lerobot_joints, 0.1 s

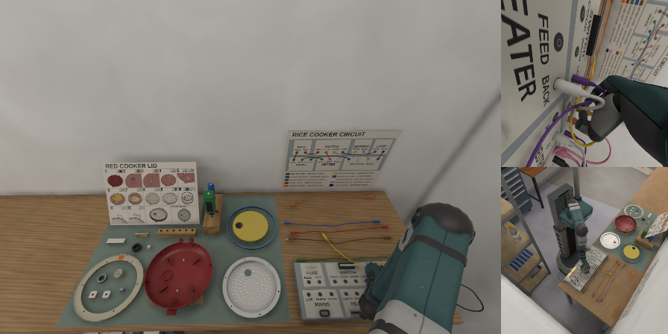R joints 33 73 122 -80 -70, 453 -287 55, 23 -82 -52, 96 27 0, 0, tips 16 36 107, 18 55 110, 7 45 63. Torso joints 780. Base. Camera 24 182 940, 74 8 -66, 10 -99 0
{"j1.pos": 33.0, "j2.pos": 72.6, "j3.pos": 121.6, "j4.pos": -79.6, "j5.pos": -70.1, "grip.pos": 0, "thumb_x.pos": 16.4, "thumb_y.pos": 35.9, "thumb_z.pos": 106.9, "index_x.pos": 18.3, "index_y.pos": 55.4, "index_z.pos": 110.0, "middle_x.pos": 6.7, "middle_y.pos": 45.2, "middle_z.pos": 62.5, "t1.pos": 780.4, "forward.pos": 0.0, "left.pos": 0.0, "turn_left.pos": 0.0}

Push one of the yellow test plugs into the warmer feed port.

{"j1.pos": 33.0, "j2.pos": 73.0, "j3.pos": 121.5, "j4.pos": -79.9, "j5.pos": -70.1, "grip.pos": 0, "thumb_x.pos": 20.8, "thumb_y.pos": 58.1, "thumb_z.pos": 91.8, "index_x.pos": 24.3, "index_y.pos": 32.7, "index_z.pos": 92.1, "middle_x.pos": 6.8, "middle_y.pos": 45.2, "middle_z.pos": 62.6, "t1.pos": 780.4, "forward.pos": -0.1, "left.pos": 0.0, "turn_left.pos": 0.0}
